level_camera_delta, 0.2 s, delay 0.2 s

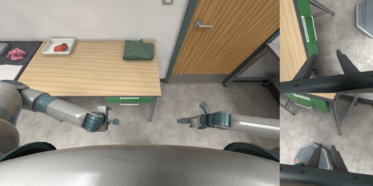R 275 750 221, -41 87 26, 89 32 33, 30. L -196 710 244, 0 91 42, 1 42 -91, 69. Base. Head 0 60. Camera 1610, 0 87 50, 100 0 0

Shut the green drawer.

done
